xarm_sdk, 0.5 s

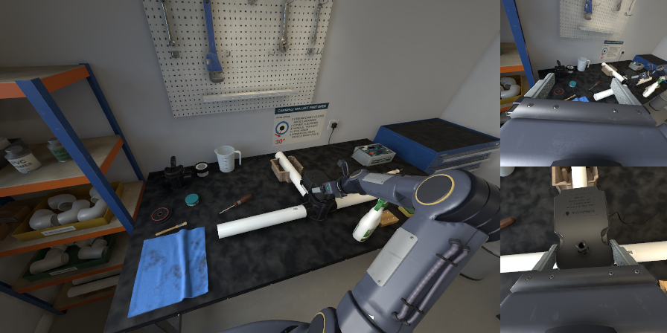R 544 -488 175, 66 3 -75, 4 -100 -1, 97. L 283 362 504, 86 -47 -19, -46 -88 10, 110. Base. Camera 56 -20 744, 78 -18 -60, -23 -97 0
right.set_servo_cartesian([544.3, -488.5, 175.3, -179.5, -41.2, 1.7])
right.set_gripper_position(749)
left.set_servo_cartesian([282.7, 362.4, 503.7, 150.7, -77.7, 1.1])
left.set_gripper_position(850)
base.move(0.0, 0.0, 0.0)

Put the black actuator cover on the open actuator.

right.set_servo_cartesian([543.9, -488.3, 162.1, -179.5, -41.3, 1.7])
right.set_gripper_position(672)
left.set_servo_cartesian([282.6, 362.4, 503.7, 150.6, -77.8, 1.2])
base.move(0.0, 0.1, 0.0)
